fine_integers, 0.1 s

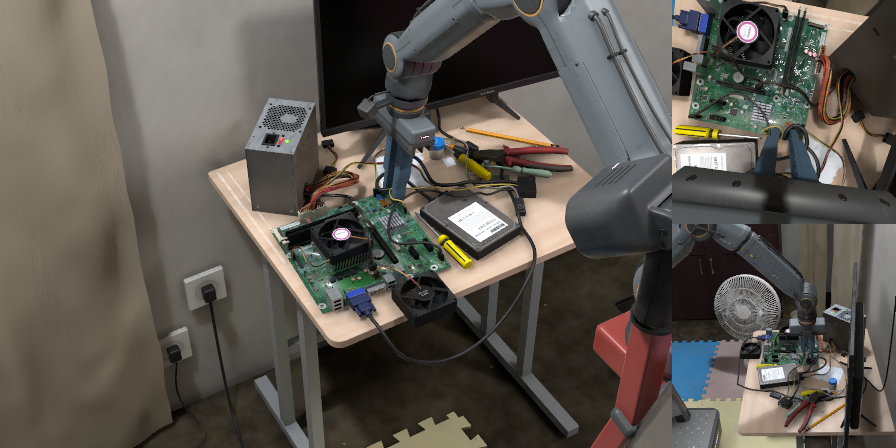R 736 50 43, 1 12 -99, 100 1 1, 17. Camera -563 815 1312, 67 -33 -67, -48 -88 -4
73608,5017,4347,-21538,-21752,-1453,1742

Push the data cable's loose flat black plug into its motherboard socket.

73658,4874,4641,-21053,-21257,-2539,1753
